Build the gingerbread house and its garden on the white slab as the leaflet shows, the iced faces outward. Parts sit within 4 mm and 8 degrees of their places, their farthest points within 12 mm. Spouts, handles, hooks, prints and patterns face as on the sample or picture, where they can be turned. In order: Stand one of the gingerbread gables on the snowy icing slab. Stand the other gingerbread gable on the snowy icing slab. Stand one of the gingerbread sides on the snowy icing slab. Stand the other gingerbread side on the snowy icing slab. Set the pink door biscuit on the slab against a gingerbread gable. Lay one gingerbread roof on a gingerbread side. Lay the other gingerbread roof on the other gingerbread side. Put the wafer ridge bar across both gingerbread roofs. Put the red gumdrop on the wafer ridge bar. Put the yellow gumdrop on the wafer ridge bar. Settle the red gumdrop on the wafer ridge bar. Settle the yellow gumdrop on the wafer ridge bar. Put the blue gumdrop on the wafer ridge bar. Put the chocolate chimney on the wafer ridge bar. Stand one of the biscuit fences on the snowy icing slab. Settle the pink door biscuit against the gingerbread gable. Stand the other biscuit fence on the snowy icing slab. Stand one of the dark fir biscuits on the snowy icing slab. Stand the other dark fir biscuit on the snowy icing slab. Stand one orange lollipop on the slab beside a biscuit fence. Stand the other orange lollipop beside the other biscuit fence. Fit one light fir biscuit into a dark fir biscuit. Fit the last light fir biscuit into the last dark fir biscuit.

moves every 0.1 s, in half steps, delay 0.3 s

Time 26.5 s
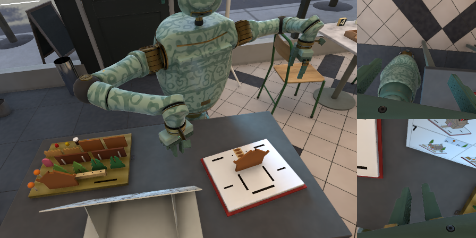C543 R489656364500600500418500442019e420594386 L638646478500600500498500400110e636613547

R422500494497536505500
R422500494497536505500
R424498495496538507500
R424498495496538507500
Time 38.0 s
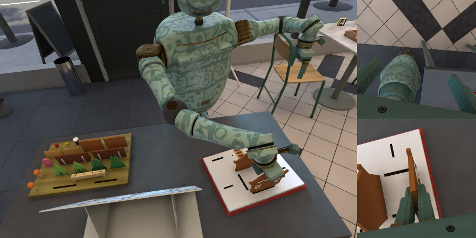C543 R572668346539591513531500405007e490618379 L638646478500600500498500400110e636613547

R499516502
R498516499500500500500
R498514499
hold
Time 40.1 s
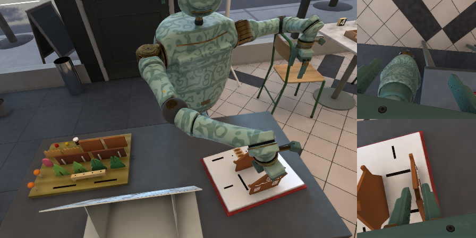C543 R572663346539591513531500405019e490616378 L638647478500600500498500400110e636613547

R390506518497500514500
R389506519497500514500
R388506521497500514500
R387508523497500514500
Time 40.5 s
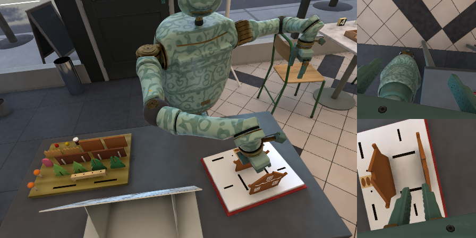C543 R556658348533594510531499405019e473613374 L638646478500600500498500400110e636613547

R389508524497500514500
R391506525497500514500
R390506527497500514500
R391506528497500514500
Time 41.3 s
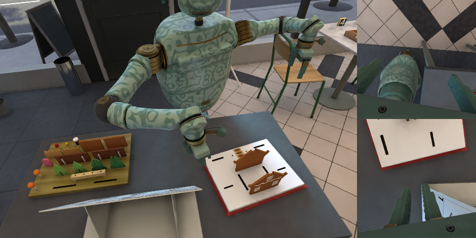C543 R509660358514599504531500405019e433610378 L638646478500600500498500400110e636613547

R396506541500504504500
R398506542501506503500
R401506544500506500500
R402506546502506496500
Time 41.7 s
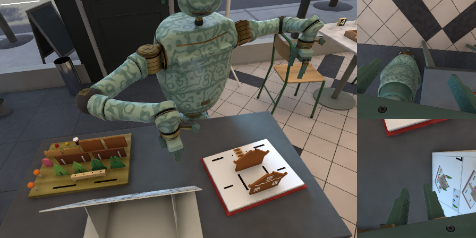C543 R486662365508600501529499404024e414609389 L638646478500600500498500400110e636613547

R401504548502506496500
R402504551502506496500
R406506553503506495500e450480623
R407506554503506495500e463488625
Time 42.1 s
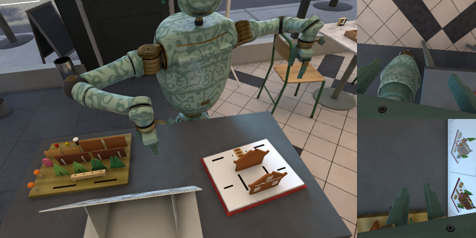C543 R465663375509600501525499403024e396605408 L638646478500600500498500400110e636613547

R406504555503506495500e475490627
R407504558503506495500e487490626
R410504557504506493500e499494621
R410506557504506493500e508498612
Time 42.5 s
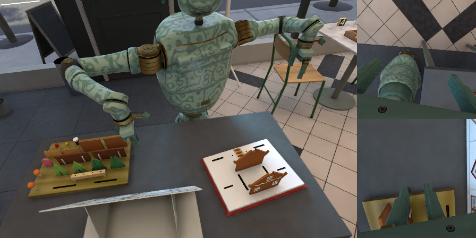C543 R445664386513599502520499402024e386600435 L638646478500600500498500400110e636613547

R414512553503506495500e513504597
R426518548502506496500e515508575
R452528532e510514546
R477534515e504516513
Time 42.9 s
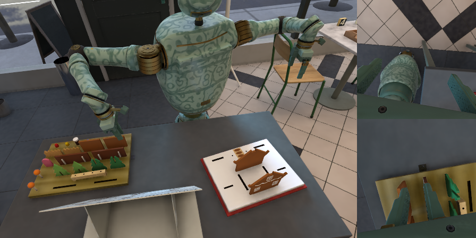C543 R428665397518598503516500401024e385599461 L638647478500600500498500400110e636613547

R492522503502500501500e500510500
R500506500
R500500500
hold
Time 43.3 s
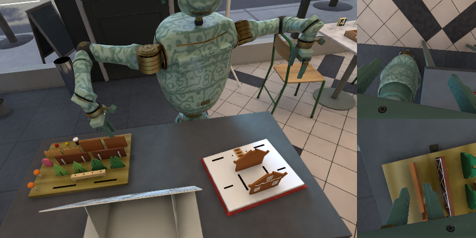C543 R414671405521598503513500401024e387602473 L638646478500600500498500400110e636613547

R500502500
R500508500
R502518501
R500528500
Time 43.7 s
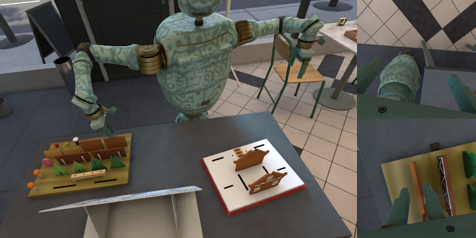C543 R414672405521598503513501401024e387603472 L638646478500600500498500400110e636613547

R500532500
R500530500
R500524500
R500512500e500516504
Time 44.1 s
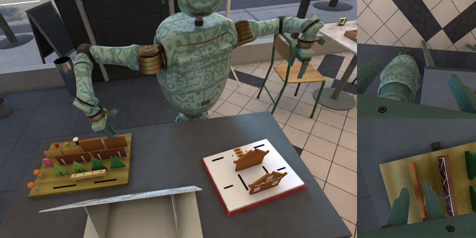C543 R414676405521598503513501401024e387604472 L638646478500600500498500400110e636613547

Re500510504
hold
R499500502
hold
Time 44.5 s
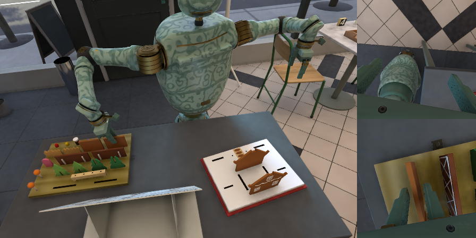C543 R414681405521598503513501401024e387607471 L638646478500600500498500400110e636613547

R500500500500500500483
hold
hold
hold
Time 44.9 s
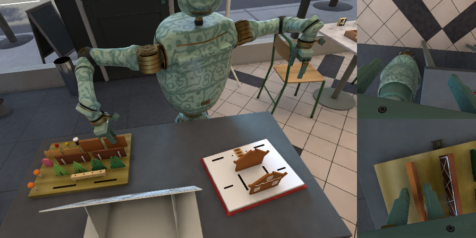C543 R414681405521598503513501401024e387607471 L638646478500600500498500400110e636613547

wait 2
R500484500
R500466500
R499452502
R502442501e503474508
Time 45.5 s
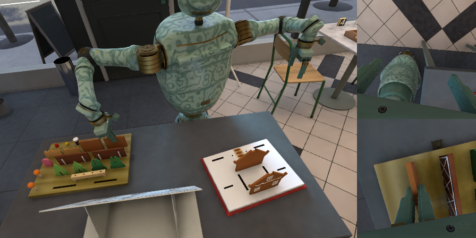C543 R415680405521598503513501401007e387607471 L638646478500600500498500400110e636613547

R509424496500502500500e503466504
R520414488500504500500e501456489
R549432471500510500500e495458461
R575458455502514501500e487472428
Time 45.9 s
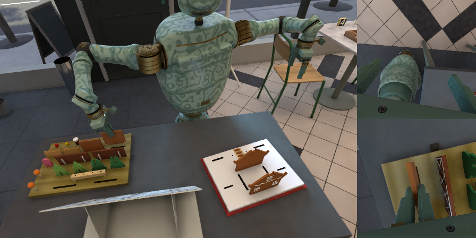C543 R415669405521598503513500401007e387602472 L638646478500600500498500400110e636613547

R589476445501516503500e488484401
R592484444501518503500e491490394
R593488446502518501500e498498389
R594488447500518500500e507508385
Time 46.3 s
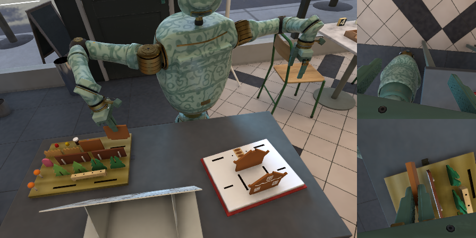C543 R426656398519598502505501400007e386594464 L638646478500600500498500400110e636613547

R596488448500518500500e515518382
R598488449498518499500e524528382
R596488453497518501500
R597486455497518501500
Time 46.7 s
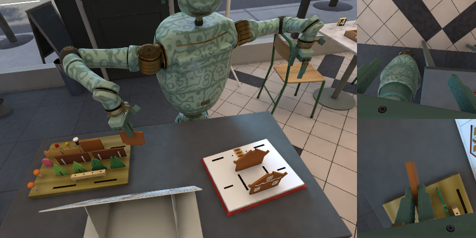C543 R446654386517598501491502400007e385593440 L638646478500600500498500400110e636613547

R598486458500518500500
R599488461500520500500
R600488463498520499500
R602486467498518499500
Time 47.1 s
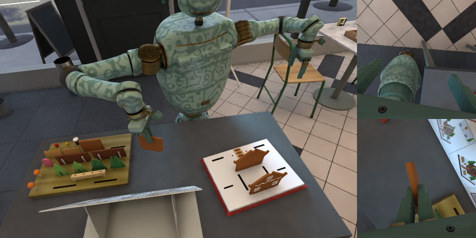C543 R467651376516599498478501402007e393601414 L638646478500600500498500400110e636613547

R602486472498518499500e592516421
R603486474498518499500
R603486479497520501500
R604488481498520499500
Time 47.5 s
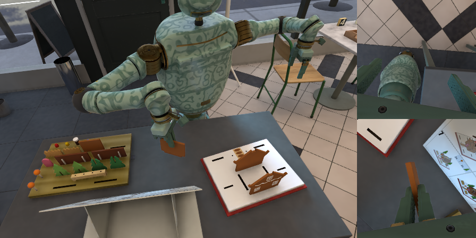C543 R486649369515599496467501406007e410611392 L638646478500600500498500400110e636613547

R605488484498518499500
R606488487498518499500
R605486489498518499500
R606486491498518499500
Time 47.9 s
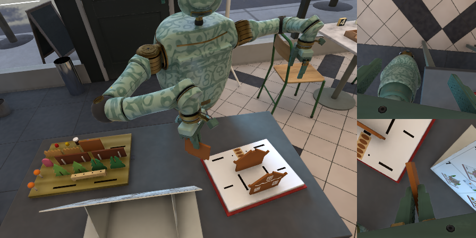C543 R509647364514599493454500411007e432611379 L638646478500600500498500400110e636613547

R606486496497518496500
R605488497497518496500e602490498
R606488500499518497500e605490506
R606488500499518497500e603486514
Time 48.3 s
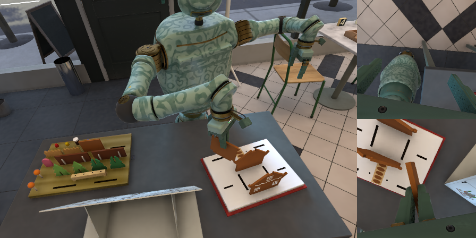C543 R534644361512599490441499419007e455607373 L638646478500600500498500400110e636613547

R605488502497518496500e601486522
R604492504497518496500
R597508503498516495500
R586528504498514495500
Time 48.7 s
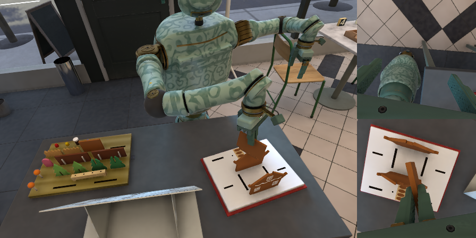C543 R558641361512599487431499428007e478604374 L638646478500600500498500400110e636613547

R560552501497510496500
R534566499497506496500
R513562497499504497500
R502548496
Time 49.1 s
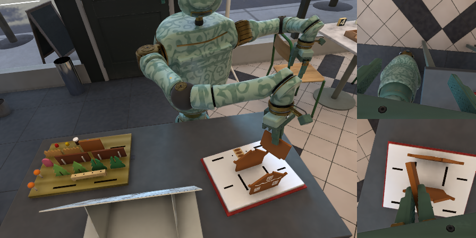C543 R578645362512598485423500436007e499603382 L638647478500600500498500400110e636613547

R499526497
hold
hold
hold
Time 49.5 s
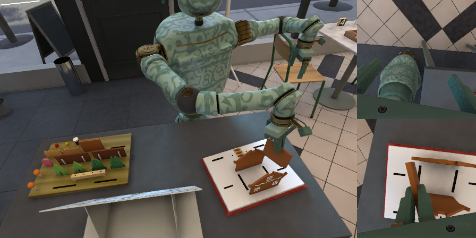C543 R581656362512598484421500438007e503610384 L638646478500600500498500400110e636613547

R498514499
R498530499500504500500
R497536501500510500500
R499532502500514500500
R499526502500516500500
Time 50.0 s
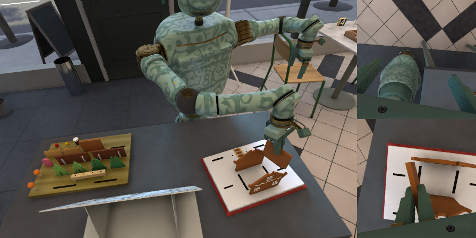C543 R581658362513598484421500438007e503612384 L638646478500600500498500400110e636613547

R499524502500520500500
R499524502500520500500
R500524500500520500500
R498522499498520499500
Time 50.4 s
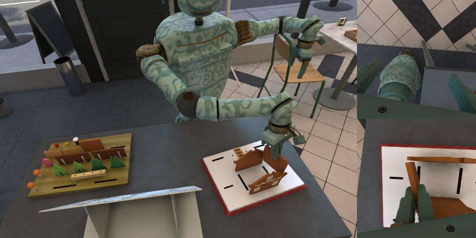C543 R580665362511598483416500446007e503615385 L638646478500600500498500400110e636613547

R497522501498520499500
R497526501500518500500
R500528500500512500500
R500528500500506500500
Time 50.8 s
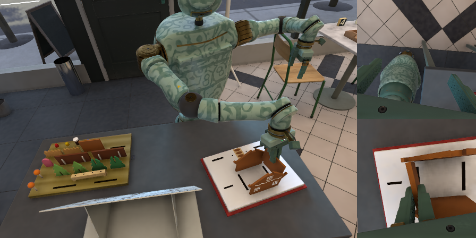C543 R580670362508598481409500459007e505617386 L638647478500600500498500400110e636613547

R499524502
R499522502
R499518502
hold
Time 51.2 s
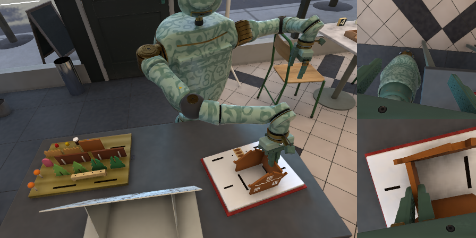C543 R580677362506598481405500468007e506620388 L638647478500600500498500400110e636613547

R498510499
hold
hold
R498506499500500500512
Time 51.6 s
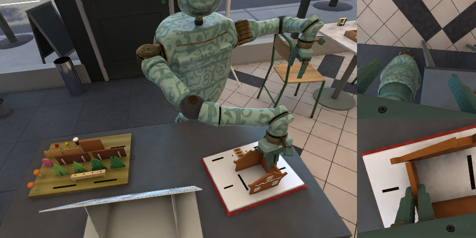C543 R580679362507598480405500468007e506622388 L638646478500600500498500400110e636613547

hold
hold
hold
hold
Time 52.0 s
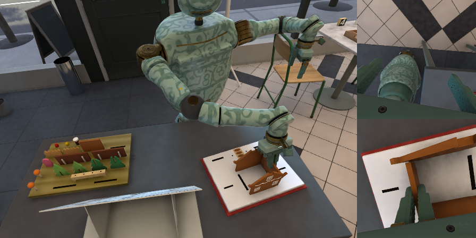C543 R580680362507598480405500468016e506622388 L638646478500600500498500400110e636613547

hold
hold
R500478500
R499454502
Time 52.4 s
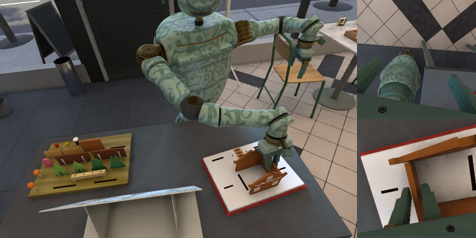C543 R580681362507598481405500468019e506622388 L638646478500600500498500400110e636613547

R499432502
R495420502
R477414502503506499500
R453420503505512498500
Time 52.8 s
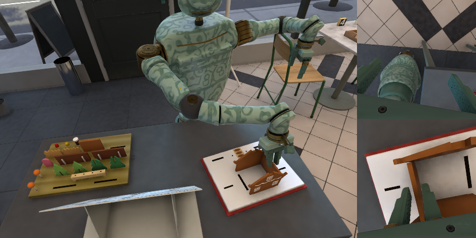C543 R580674362507598480405500468019e506620387 L638646478500600500498500400110e636613547

R423450505505518498500
R397484508507526499500
R385504509510528498500
R385506509510528498500
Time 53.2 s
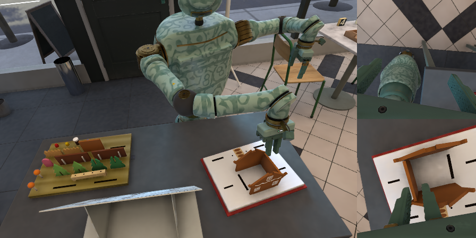C543 R574657363507598482404502474019e500611382 L638647478500600500498500400110e636613547

R386508511509528500500
R386508511509530500500
R386506511509530500500
R385506513509528500500
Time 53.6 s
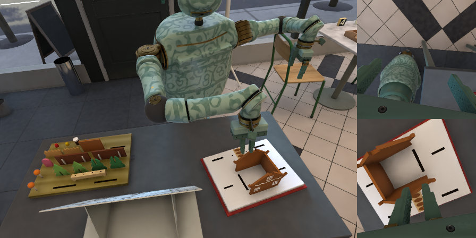C543 R550657364506599486400505494019e478610374 L638646478500600500498500400110e636613547

R384508515509528500500
R384508515508528502500
R386508516508530502500
R387506519508530502505
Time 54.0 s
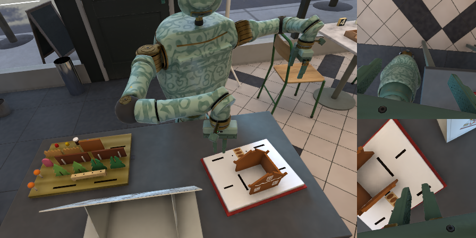C543 R526658367504599490401505515019e454608373 L638646478500600500498500400110e636613547

R386506520508530502500
R386508520506528501500
R386508520506528501500
R385506522506530501500
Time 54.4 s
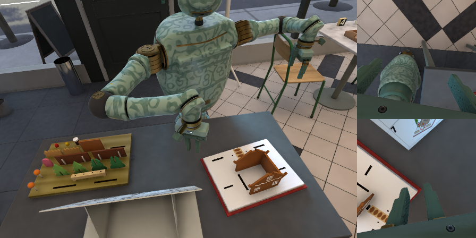C543 R502660370502600494407504536024e431607379 L638646478500600500498500400110e636613547

R387506523506530501500
R388508526505530503500
R387508527504530502500
R387506527502530501500
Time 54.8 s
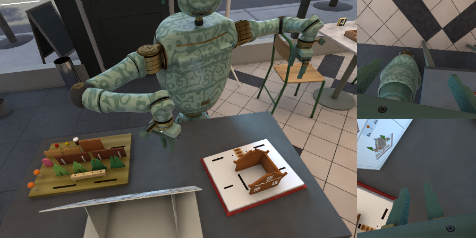C543 R481661374502600497415503552024e410606393 L638646478500600500498500400110e636613547

R389506528502528501500
R391506529504528502500
R390506531502530501500e467492613
R391506534501530503500e476496613
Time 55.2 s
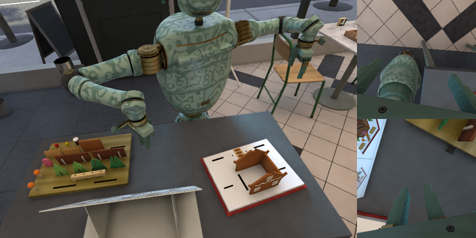C543 R454662380501600499430501572024e393604415 L638646478500600500498500400110e636613547

R391504534501530503500e485496609
R391504532502528501500e493498602
R393504533500528500500e500500597
R392506535500530500500e505502586
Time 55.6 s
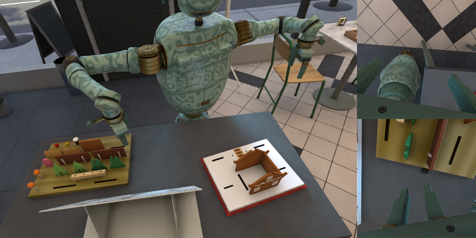C543 R431663387501600500447500585024e385602439 L638647478500600500498500400110e636613547

R392506535501530503500e509504574
R393506537501528503500e512506565
R399510534500526500500e511508553
R410516530500524500500e509512539
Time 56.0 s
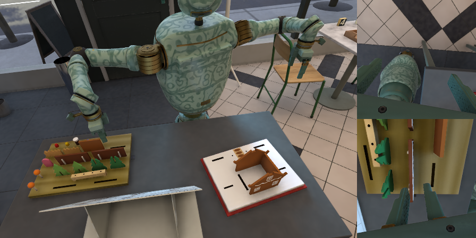C543 R408664394501600500467500595024e385602460 L638646478500600500498500400110e636613547

R442528522501516503500e506518519
R473534509501508503500
R493524501
hold
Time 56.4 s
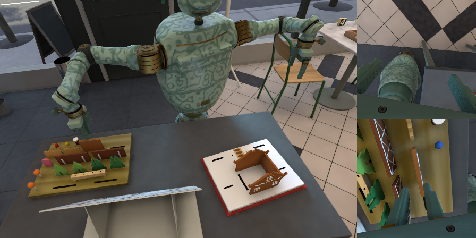C543 R387668401501600500486500599024e387604472 L638646478500600500498500400110e636613547

hold
hold
hold
hold
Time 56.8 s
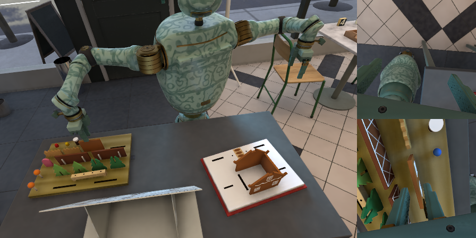C543 R386672402501600500487500599024e387607473 L638646478500600500498500400110e636613547

hold
R503500499
hold
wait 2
R499508502
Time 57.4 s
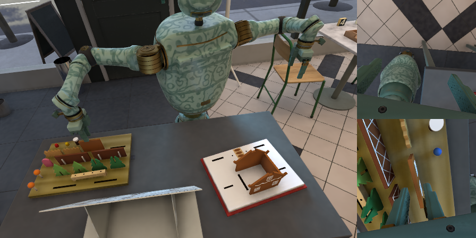C543 R386672401500600500487500599024e387607473 L638646478500600500498500400110e636613547

R499520502
R500528500
R500532500e501524498
R500530500
R500526500
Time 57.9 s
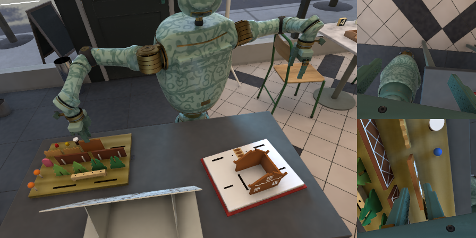C543 R386674402500600500487500599024e387608473 L638646478500600500498500400110e636613547

R500514500
hold
hold
R499500502500500500484
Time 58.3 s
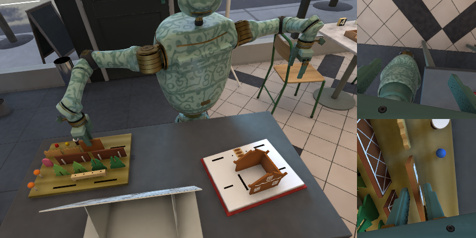C543 R386680401500600500487500599024e387612472 L638646478500600500498500400110e636613547

hold
R500500500
R500500500500500500497
hold
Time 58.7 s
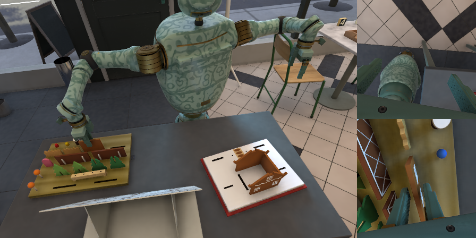C543 R386681401500600500487500599009e387612472 L638646478500600500498500400110e636613547

hold
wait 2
R500484500
R500466500
R500448500e499476502
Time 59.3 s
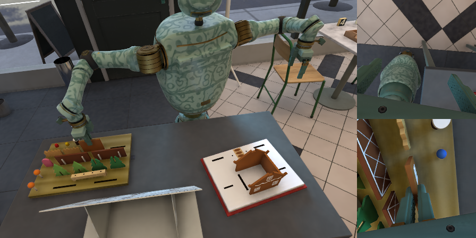C543 R386681401500600500487500599006e387612472 L638646478500600500498500400110e636613547

R504436500500498500500e500472504
R524428492500494500500e498462499
R548426484500488500500e497458485
R576442474500482500500e493464470
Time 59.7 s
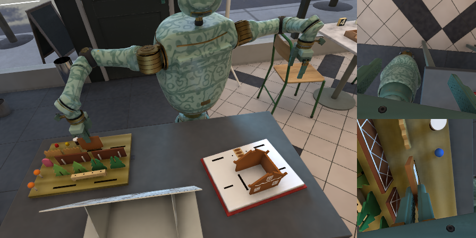C543 R386674401500600500487500599006e387608473 L638646478500600500498500400110e636613547

R595462468500476500500e491474452
R603472465501474498500e489480438
R606476464501474498500e490484427
R606480464501474498500e492488419
